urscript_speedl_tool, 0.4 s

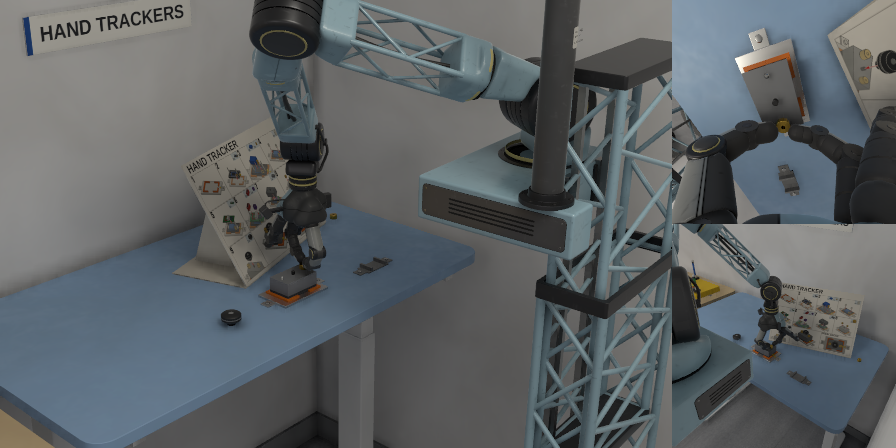R -71 882 1952, 0 100 0, -47 0 88, 11, tips 0 -19 159, 30 121 160, 0 15 160, -30 125 157. Base. Camera 1791, 0 38 93, 100 0 0

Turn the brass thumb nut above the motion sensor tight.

speedl(in_tool([-0.002, 0.000, 0.004, 0.00, 0.00, 1.28]), a=5)
rq_move(255)
set_thumb([0.000, 0.030, -0.017])
set_index([0.000, -0.018, 0.016])
set_middle([0.000, -0.040, -0.028])
set_ring([0.000, -0.017, 0.013])
set_base([0.000, 0.000, 0.000])
